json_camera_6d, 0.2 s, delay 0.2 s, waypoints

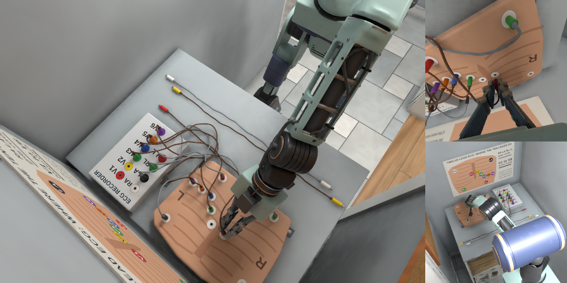R 38 210 712, -39 68 63, 65 68 -34, 10. Base. Camera 828, -5 -39 -92
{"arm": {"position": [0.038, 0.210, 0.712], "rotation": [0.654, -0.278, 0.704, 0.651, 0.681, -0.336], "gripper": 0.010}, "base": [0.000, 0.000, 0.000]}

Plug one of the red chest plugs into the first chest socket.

{"arm": {"position": [0.038, 0.210, 0.713], "rotation": [0.652, -0.282, 0.703, 0.654, 0.679, -0.334], "gripper": 0.000}, "base": [-0.001, 0.000, 0.000]}
